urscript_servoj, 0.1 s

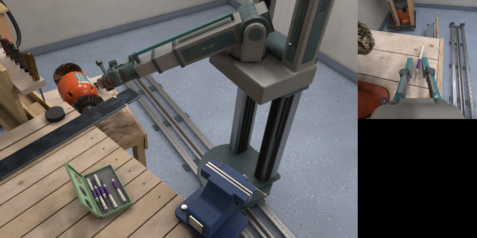R joints 30 65 79 72 -63 -42 -92, 571 -457 45, 18 -79 -59, -98 -22 0, 21. Torso joints 695. Camera 900 903 1053, -37 -63 -68, -86 50 0
servoj([0.5232, 1.1387, 0.079, 0.072, -1.1007, -0.7324, -1.6003])
rq_move(200)
set_torso([0.695])

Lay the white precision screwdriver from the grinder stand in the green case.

servoj([0.5251, 1.1125, 0.085, 0.078, -1.1235, -0.7186, -1.5681])
